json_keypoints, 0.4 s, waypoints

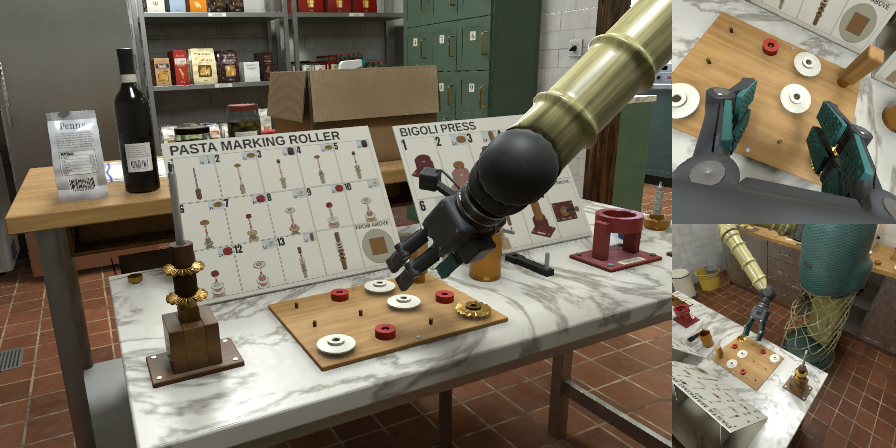R 683 123 95, 64 30 -71, 43 -90 0, 65. Camera -57 331 373, 96 -11 -27, -13 -99 -4
{"arm": {"points": [605.9, 86.1, 180.1, 664.5, 160.9, 95.3, 701.1, 84.1, 95.5]}}

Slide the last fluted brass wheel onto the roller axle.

{"arm": {"points": [634.2, 0.5, 145.0, 693.1, 75.1, 60.3, 729.6, -1.8, 60.7]}}
